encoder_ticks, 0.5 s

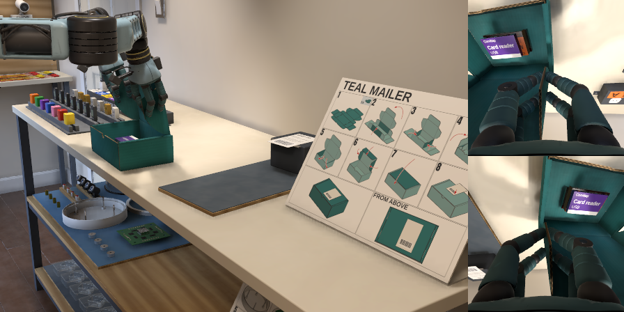R joints 88 39 -88 99 -102 77 144, 540 -110 974, 27 12 -96, -14 99 8, 0, tips 18 -6 130, 19 7 131, -19 8 130, -19 -5 130. L joints 74 37 -71 99 -112 87 141, 542 110 973, 27 -12 -95, 14 99 -8, 0, tips 18 5 131, 19 -9 131, -19 -8 131, -19 6 130. Torso joints 699. Base. Camera -53 -1491 1275, 50 82 -28, 85 -52 -1
3047,2491,1052,3177,887,2929,3687,0,18,-6,130,19,7,131,-19,8,130,-19,-5,130,2889,2464,1245,3173,779,3038,3649,0,18,5,131,19,-9,131,-19,-8,131,-19,6,130,699,0,0,2048

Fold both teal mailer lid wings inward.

2919,2688,1037,3436,571,2647,3917,0,18,8,123,19,-14,118,-19,-12,119,-19,15,118,2713,2663,1261,3431,549,2728,3823,0,18,-10,123,19,13,119,-19,13,119,-19,-12,120,699,0,0,2048
